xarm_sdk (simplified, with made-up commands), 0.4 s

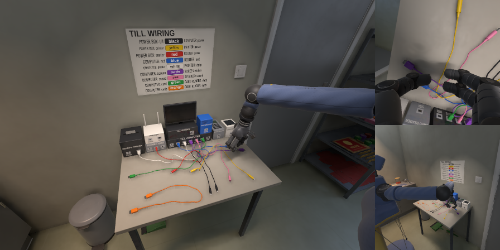R 736 -523 886, 10 4 -99, -32 95 1, 24, tips 0 -24 159, 15 23 160, -15 22 160. Base. Head -17 32. Camera 141 -35 1501, 81 -24 -54, -29 -96 0
arm.set_servo_cartesian([735.6, -522.7, 885.8, 179.4, 6.2, -161.3])
arm.set_gripper_position(136)
arm.move_thumb(0.0, -24.3, 158.9)
arm.move_index(15.2, 22.8, 160.2)
arm.move_middle(-15.2, 22.3, 160.3)
base.move(0.0, 0.0, 0.0)
head.move(-17.0, 32.1)

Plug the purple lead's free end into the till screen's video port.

arm.set_servo_cartesian([746.2, -540.6, 885.9, 179.7, 7.8, -202.4])
arm.move_thumb(0.0, -24.5, 159.0)
arm.move_index(15.2, 22.9, 160.2)
arm.move_middle(-15.2, 21.5, 160.2)
